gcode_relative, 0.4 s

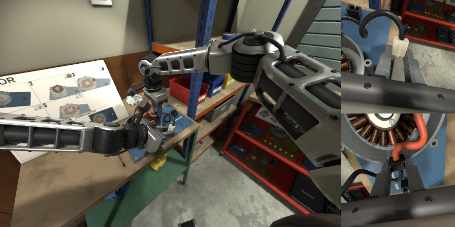R 530 -64 86, 1 -6 -100, 91 41 -2, 25. L 395 -84 96, 37 -76 -53, -90 -44 0, 21. Base. Head -14 40. Camera 122 -21 419, 74 -19 -65, -25 -97 0

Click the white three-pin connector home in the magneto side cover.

T1 G91 G1 X-0.1 Y0.1 Z-18.6 A0.0 B0.0 C0.0 S1.0
T2 G91 G1 X0.0 Y0.0 Z0.0 A0.0 B0.0 C0.0 S0.2
